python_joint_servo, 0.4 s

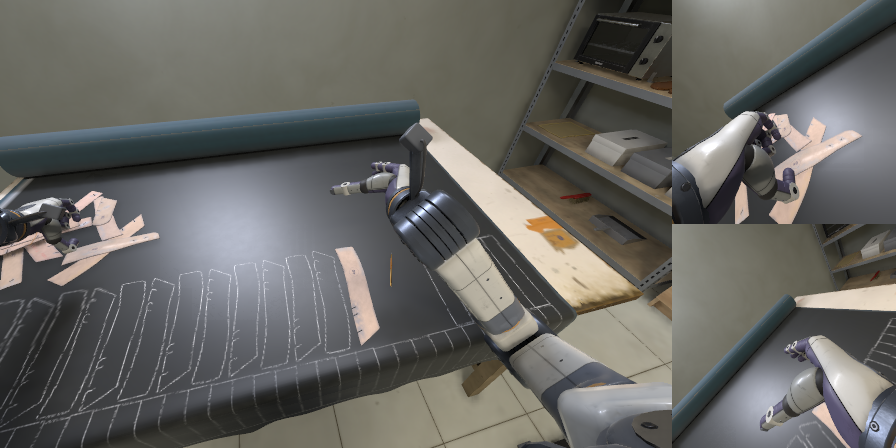R joints 32 28 -25 141 1 -97 120, 536 -160 253, 76 55 -34, 56 -83 -10, 96, tips 15 -12 123, 21 106 124, 4 106 125, -13 107 122, -28 104 102. L joints 38 37 -4 80 35 -64 6, 701 446 95, 29 -5 -96, -95 -14 -28, 30, tips 16 -16 107, 16 -78 108, 6 -44 74, -10 -40 66, -21 -39 60. Torso joints 689. Base. Head -14 43. Camera 131 -19 536, 71 -17 -68, -23 -97 0
right.servo_j([0.560, 0.483, -0.445, 2.462, 0.015, -1.691, 2.094])
right.gripper.move(0.096)
right.move_thumb(0.015, -0.012, 0.123)
right.move_index(0.021, 0.106, 0.124)
right.move_middle(0.004, 0.106, 0.125)
right.move_ring(-0.013, 0.107, 0.122)
right.move_little(-0.028, 0.104, 0.102)
left.servo_j([0.663, 0.644, -0.070, 1.397, 0.619, -1.117, 0.106])
left.gripper.move(0.030)
left.move_thumb(0.016, -0.016, 0.107)
left.move_index(0.016, -0.078, 0.108)
left.move_middle(0.006, -0.044, 0.074)
left.move_ring(-0.010, -0.040, 0.066)
left.move_little(-0.021, -0.039, 0.060)
torso.move(0.689)
base.move(0.000, 0.000, 0.000)
head.move(-0.236, 0.750)

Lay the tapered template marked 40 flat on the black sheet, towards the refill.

right.servo_j([0.560, 0.483, -0.444, 2.463, 0.016, -1.690, 2.094])
left.servo_j([0.709, 0.614, -0.130, 1.309, 0.538, -1.068, 0.082])
left.move_index(0.016, -0.079, 0.108)
